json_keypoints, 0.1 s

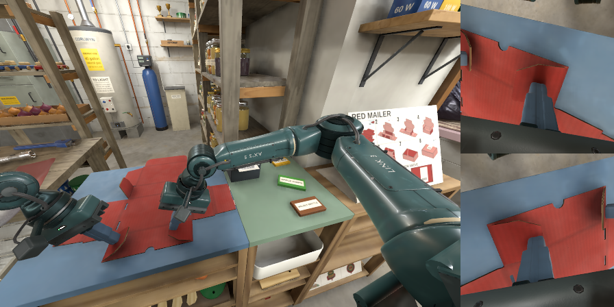R 407 24 33, 4 44 -90, 9 89 44, 0. L 420 171 31, -4 -44 -90, 8 89 -44, 0. Base. Camera 114 -30 407, 81 -29 -51, -34 -94 0
{"right": {"points": [402.9, -28.4, 140.8, 406.3, 15.4, 28.6, 408.1, 33.2, 37.5]}, "left": {"points": [424.8, 223.5, 139.0, 421.2, 179.5, 26.9, 419.5, 161.7, 35.8]}, "base": [0.0, 0.0, 0.000]}

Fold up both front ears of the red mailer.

{"right": {"points": [403.5, -20.5, 130.6, 407.1, 23.3, 18.5, 408.9, 41.6, 27.6]}, "left": {"points": [423.8, 215.4, 129.9, 420.4, 171.4, 17.9, 418.7, 153.4, 26.8]}}
